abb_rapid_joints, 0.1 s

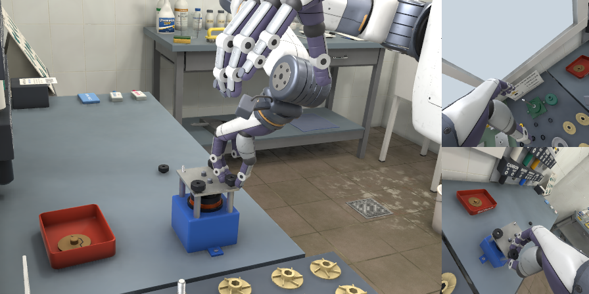R joints 102 25 -113 113 -104 102 -27, 483 -144 139, 0 1 -100, 40 -92 0, 16, tips 15 31 124, 24 62 125, 7 62 125, -10 43 56, -22 42 51. L joints 102 35 -72 101 71 -97 62, 572 116 390, 0 0 -100, -100 0 0, 96, tips 15 12 123, 21 -106 124, 4 -106 125, -13 -107 122, -28 -104 102. Torso joints 740. Base. Camera 819 528 505, -39 -84 -38, -92 39 6
T_ROB_R: MoveAbsJ [101.7,25.1,-113.2,112.8,-104.1,101.9,-27.1], vmax, fine, tool0;
T_ROB_R: g_MoveTo 16.4;
T_ROB_R: Set_thumb [15.1,30.7,123.8];
T_ROB_R: Set_index [23.7,62.0,124.9];
T_ROB_R: Set_middle [6.6,62.3,124.5];
T_ROB_R: Set_ring [-10.3,43.0,56.2];
T_ROB_R: Set_little [-22.1,42.0,50.7];
T_ROB_L: MoveAbsJ [102.4,34.6,-72.0,100.6,70.9,-96.8,61.7], vmax, fine, tool0;
T_ROB_L: g_MoveTo 96.0;
T_ROB_L: Set_thumb [15.1,12.0,123.1];
T_ROB_L: Set_index [21.1,-105.7,124.2];
T_ROB_L: Set_middle [4.0,-106.2,125.3];
T_ROB_L: Set_ring [-12.5,-106.9,121.5];
T_ROB_L: Set_little [-28.1,-104.4,102.2];
Set_torso [740.4];
Set_base [0.0,0.0,0.0];

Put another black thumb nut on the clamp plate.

T_ROB_R: MoveAbsJ [100.4,21.0,-112.6,100.6,-88.5,106.4,-8.3], vmax, fine, tool0;
T_ROB_R: g_MoveTo 1.6;
T_ROB_R: Set_thumb [18.4,51.7,116.7];
T_ROB_R: Set_index [21.8,51.4,121.3];
T_ROB_R: Set_middle [6.1,53.4,120.9];
T_ROB_R: Set_ring [-10.7,42.5,56.0];
T_ROB_R: Set_little [-21.7,42.0,50.6];
T_ROB_L: MoveAbsJ [102.4,34.3,-72.1,100.4,70.8,-96.8,61.7], vmax, fine, tool0;
Set_base [0.0,-0.1,0.0];
